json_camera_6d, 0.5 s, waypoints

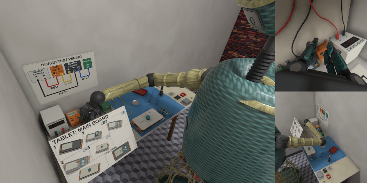R -367 190 975, -55 65 52, -83 -40 -38, 29. Base. Camera 853, 4 -81 -59
{"arm": {"position": [-0.367, 0.190, 0.975], "rotation": [0.043, 0.644, -0.764, -0.832, -0.401, -0.385], "gripper": 0.029}, "base": [0.000, 0.000, 0.000]}

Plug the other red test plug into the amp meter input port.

{"arm": {"position": [-0.255, 0.183, 1.039], "rotation": [-0.476, 0.456, -0.752, -0.831, -0.513, 0.215], "gripper": 0.029}, "base": [0.000, 0.000, 0.000]}
